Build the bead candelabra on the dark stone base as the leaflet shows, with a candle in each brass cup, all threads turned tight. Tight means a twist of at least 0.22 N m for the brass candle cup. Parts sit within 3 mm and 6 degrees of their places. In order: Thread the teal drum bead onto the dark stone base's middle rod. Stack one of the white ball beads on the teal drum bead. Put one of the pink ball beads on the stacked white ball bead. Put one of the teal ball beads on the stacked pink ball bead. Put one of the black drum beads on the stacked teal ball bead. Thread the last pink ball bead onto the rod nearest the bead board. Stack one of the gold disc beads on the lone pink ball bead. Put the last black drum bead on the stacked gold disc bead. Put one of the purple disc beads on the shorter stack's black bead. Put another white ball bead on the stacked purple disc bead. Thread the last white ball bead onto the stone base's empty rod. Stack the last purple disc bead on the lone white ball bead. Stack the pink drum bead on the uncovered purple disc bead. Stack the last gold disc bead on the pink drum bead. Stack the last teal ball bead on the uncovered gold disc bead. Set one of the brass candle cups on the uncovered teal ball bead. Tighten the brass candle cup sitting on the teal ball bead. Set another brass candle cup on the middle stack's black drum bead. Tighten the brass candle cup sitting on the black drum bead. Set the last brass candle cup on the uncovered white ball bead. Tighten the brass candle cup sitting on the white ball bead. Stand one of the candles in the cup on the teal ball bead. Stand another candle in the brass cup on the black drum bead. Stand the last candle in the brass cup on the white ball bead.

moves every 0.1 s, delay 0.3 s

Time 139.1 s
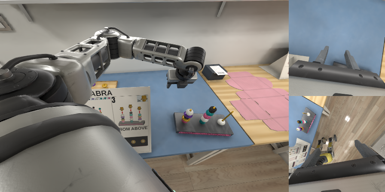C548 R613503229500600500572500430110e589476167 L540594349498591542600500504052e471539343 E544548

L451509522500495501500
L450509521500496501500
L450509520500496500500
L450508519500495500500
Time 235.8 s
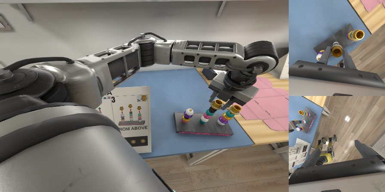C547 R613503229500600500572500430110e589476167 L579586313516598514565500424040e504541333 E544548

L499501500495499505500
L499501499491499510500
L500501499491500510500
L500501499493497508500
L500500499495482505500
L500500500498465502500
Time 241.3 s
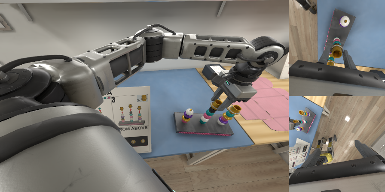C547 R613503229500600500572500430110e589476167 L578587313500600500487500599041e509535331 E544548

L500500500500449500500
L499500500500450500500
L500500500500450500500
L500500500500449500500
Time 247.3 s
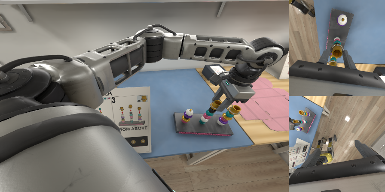C547 R613504229500600500572500430110e589476167 L579588313500600499509501600041e509535330 E544548

hold
L500500501500478500500
L500500501500457500500
L500500500500450500500
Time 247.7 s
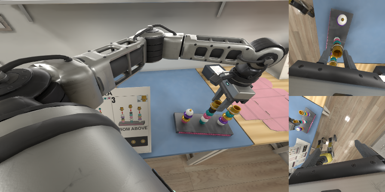C547 R613504229500600500572500430110e589476167 L579588313500600500509500600041e509535330 E544548

L500500499500450500500
L500500500500450500500e498507500
L500500500500449499500
L500501500500449500500
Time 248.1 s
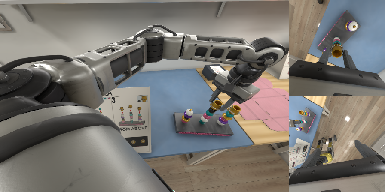C547 R613504229500600500572500430110e589476167 L579588313500600500450499586041e509535330 E544548

L500500500500449500500
L500500500500450500500
L500500500500450499500
L500500500500449499500
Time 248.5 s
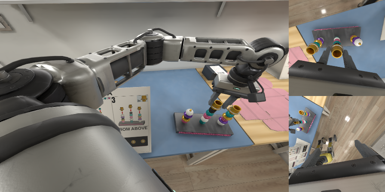C547 R613503229500600500572500430110e589476167 L579588313499600500403499526041e509537330 E544548

L500500500500449500500
L500500500500450500500
L500500500500450500500
L499500500500449500500
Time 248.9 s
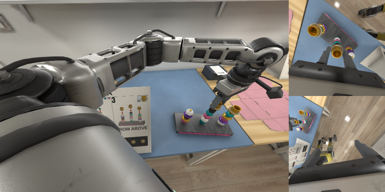C547 R613503229500600500572500430110e589476167 L579588313500600500413500451041e509538330 E544548

L500500500500449500500
L500500500500450500500
L500500500500450500500
L500500500500449500500
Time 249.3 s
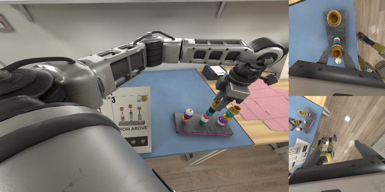C547 R613503229500600500572500430110e589476167 L579588313500600500473500404041e509539330 E544548

L500500500500449500500
L500500500500450500500
L500500500501450500500
L500500500501449500500
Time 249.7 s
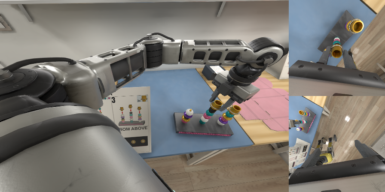C547 R613503229500600500572500430110e589476167 L579588313500600500548500412041e509540330 E544548

L500500500500449500500
L500500500500450500500
L500500500500450500500
L500500500500449500500
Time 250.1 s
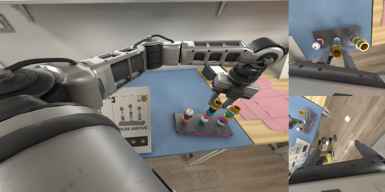C547 R613503229500600500572500430110e589476167 L579588313500600500596500471041e509541330 E544548

L500500501500453500500
L500500500500471500500
L500501500500490500500
hold
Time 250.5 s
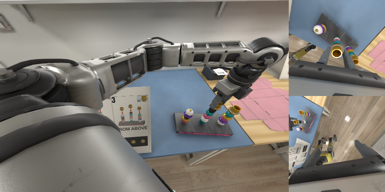C547 R613503229500600500572500430110e589476167 L579588313500600500589500546041e509543329 E544548

L500500500
L500500500500504500478
L500500500500522500500
L500500500500541500500
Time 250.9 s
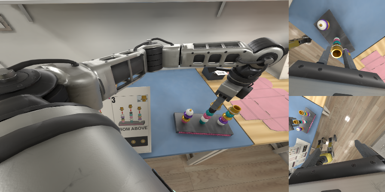C547 R613503229500600500572500430110e589476167 L579588313500600500580500561041e509544329 E544548

L500500500500549500500
L500500500500550500500
L500500500500551500500
L500500500500551500500
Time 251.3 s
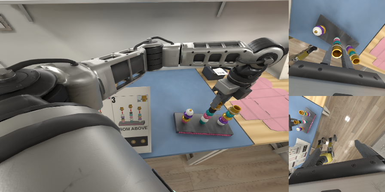C547 R613503229500600500572500430110e589476167 L579588313500600500597500522029e509543329 E544548

L500500500500550500500
L500500500500550500500
L500500500500551500500
L500500500500551500500
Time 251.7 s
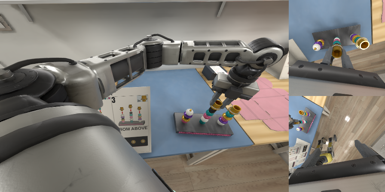C547 R613503229500600500572500430110e589476167 L579588313500600500585500448029e509541330 E544548

L500500500500551500500
L500500500500551501500
L500500500500550501500
L500500500500550500500
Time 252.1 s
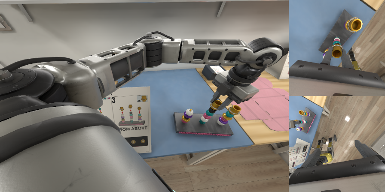C547 R613503229500600500572500430110e589476167 L579588313500600500524500403029e509539330 E544548

L500500500500551500500
L500500500500551500500
L500500500500551500500
L500500500500551500500
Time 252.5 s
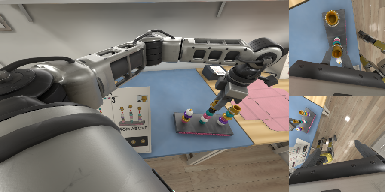C547 R613503229500600500572500430110e589476167 L579588313500600500449500414029e509538330 E544548

L500500500500550500500
L500500500500550500500
L500500500500551500500
L500500500500551500500
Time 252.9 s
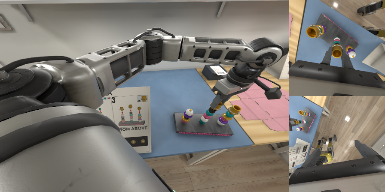C547 R613503229500600500572500430110e589476167 L579588313500600500403500475029e509537330 E544548

L500500500500550500500
L500500500500550500500
L500500500500551500500
L500500500500551500500
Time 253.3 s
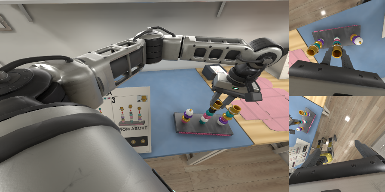C547 R613503229500600500572500430110e589476167 L579588313500600500413500550029e509536330 E544548

L500500500500551500500
L500500500500547500512
L500500500500529500500
hold
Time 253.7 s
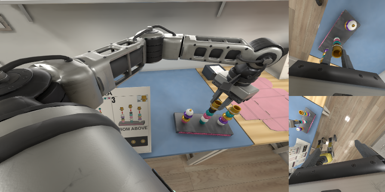C547 R613503229500600500572500430110e589476167 L579588313500600500473500596029e509535330 E544548

hold
L500500500500500500500
hold
hold
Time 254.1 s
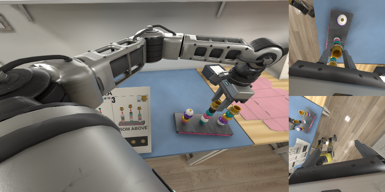C547 R613503229500600500572500430110e589476167 L579588313500600500509500600041e509535330 E544548

L500500500500478500500
L500500500500456500500
L500500500500450500500
L500500500500450500500
L500500500500449500500
L500500500500449500500
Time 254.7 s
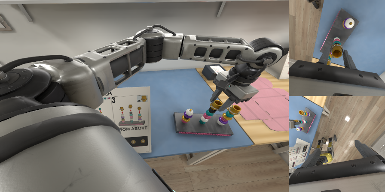C547 R613503229500600500572500430110e589476167 L579588313500600500467500594041e509535330 E544548

L500500500500450500500
L500500500500450500500e499505500
L500500500500449500500
L500500500500449500500
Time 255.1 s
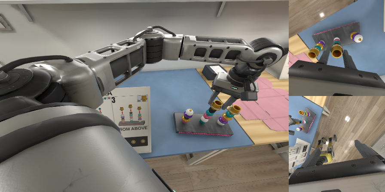C547 R613503229500600500572500430110e589476167 L579588313500600500410500544041e509536330 E544548

L500500500500449500500
L500500500500449500500
L500500500501449500500
L500500500501450500500
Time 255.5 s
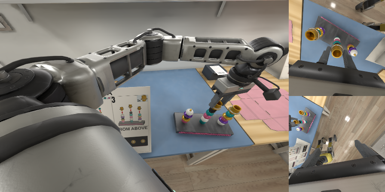C547 R613503229500600500572500430110e589476167 L579588313500600500405500468041e509537330 E544548

L500500500500450500500
L500500500500449500500
L500500500500449500500
L500500500500449500500
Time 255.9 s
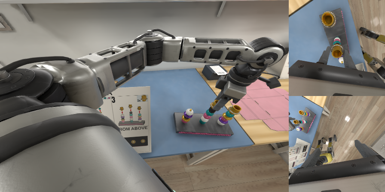C547 R613503229500600500572500430110e589476167 L579588313500600500455500411041e509538330 E544548

L500500500500449500500
L500500500500450500500
L500500500501450500500
L500500500501449500500
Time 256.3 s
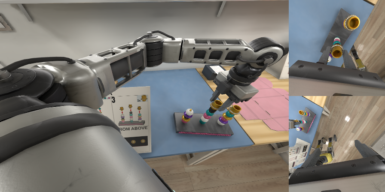C547 R613503229500600500572500430110e589476167 L579588313499600500532500405041e509539330 E544548

L500500499500449499500e500507499
L500500500500450500500
L500501501500450500500
L500501500500449500500
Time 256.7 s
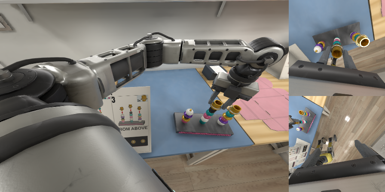C547 R613503229500600500572500430110e589476167 L579588313500600500589500455041e509540330 E544548

L500500500500449500500
L500499500500453500500
L500500500500471500500
L500500500500490500500
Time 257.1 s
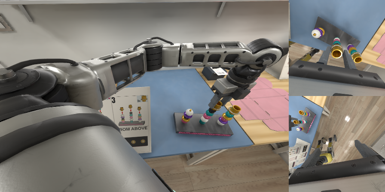C547 R613504229500600500572500430110e589476167 L579588313500600500595500530041e509543329 E544548

L500500500
hold
L500500500500504500478
L500500500500522500500
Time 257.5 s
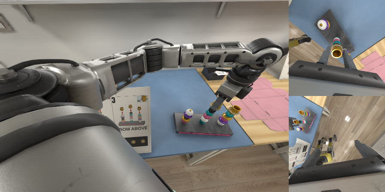C547 R613504229500600500572500430110e589476167 L579588313500600500578500562041e509544329 E544548

L500500500500541500500
L500500500500549500500
L500500500500551500500
L500500500500551500500
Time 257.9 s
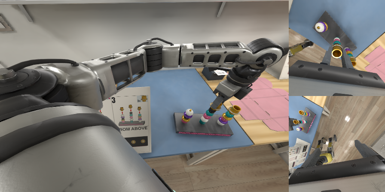C547 R613504229500600500572500430110e589476167 L579588313500600500591500542029e509544329 E544548

L500500500500551500500
L500500500500551500500
L500500500500550500500
L500500500500550500500
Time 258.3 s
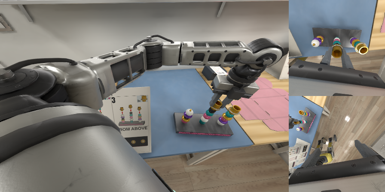C547 R613504229500600500572500430110e589476167 L579588313500600500594500466029e509542330 E544548

L500500500500551500500
L500500500500551500500
L500500500500551500500
L500500500500551500500
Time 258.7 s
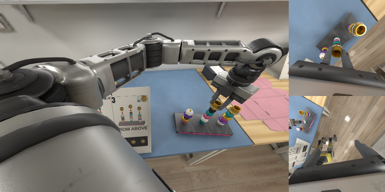C547 R613504229500600500572500430110e589476167 L579588313500600500544500410029e509540330 E544548

L500500500500551500500
L500500500500551500500
L500500500500551500500
L500500500500551500500
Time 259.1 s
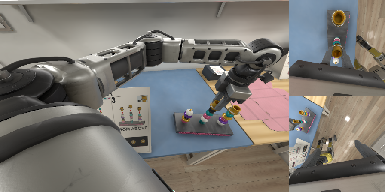C547 R613504229500600500572500430110e589476167 L579588313500600500467500406029e509539330 E544548

L500500500500550500500
L500500500500550500500
L500500500500551500500
L500500500500551500500
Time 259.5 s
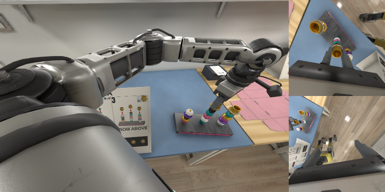C547 R613504229500600500572500430110e589476167 L579588313500600500410500456029e509538330 E544548

L500500500500551500500
L500500500500551500500
L500500500500551500500
L500500500500551500500
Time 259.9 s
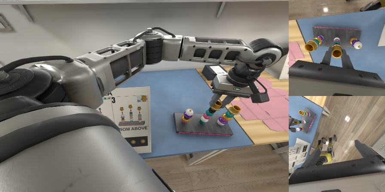C547 R613504229500600500572500430110e589476167 L579588313500600500405500532029e509537330 E544548

L500500500500550500500
L500500500500550500500
L500500500500547500511
L500500500500530500500
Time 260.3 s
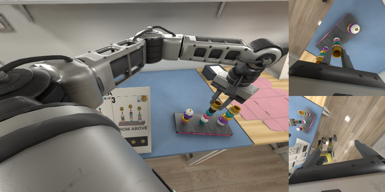C547 R613504229500600500572500430110e589476167 L579588313500600500455500589029e509536330 E544548

hold
hold
hold
hold
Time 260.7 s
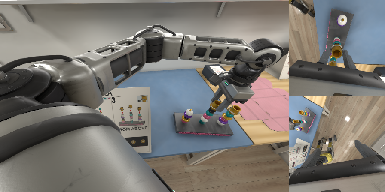C547 R613504229500600500572500430110e589476167 L579588313500600500509500600040e509535330 E544548

L500500500500478500500
L500500500500457500500
L500500500500450500500
L500500500500449500500
L500500500500449500500
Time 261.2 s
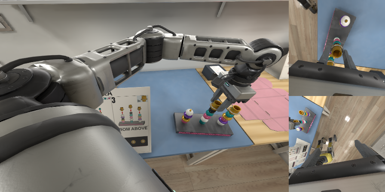C547 R613504229500600500572500430110e589476167 L579588313500600500485500599040e509535330 E544548

L500500500500449500500
L500500500500449500500
L500500500500449500500e499505500
L500500500500450500500
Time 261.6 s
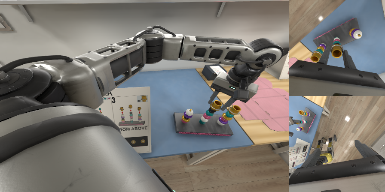C547 R613504229500600500572500430110e589476167 L579588313500600500420500560040e509536330 E544548

L500500500500450500500
L500500500501449500500
L500500500500449500500
L500500500500449500500
